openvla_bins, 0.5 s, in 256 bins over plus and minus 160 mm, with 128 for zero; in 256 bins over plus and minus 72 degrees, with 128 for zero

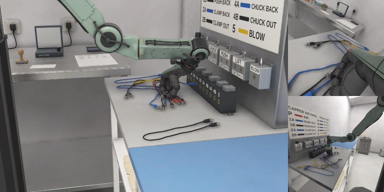R 95 8 1472, -18 96 22, -45 -28 85, 0, tips 22 41 129, 25 64 131, 8 54 76, -13 52 68. Base. Camera 477, -1 -95 -32

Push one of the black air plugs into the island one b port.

131 100 119 129 156 137 0 129 138 122 130 120 121 128 128 128 128 128 128 128 128 128
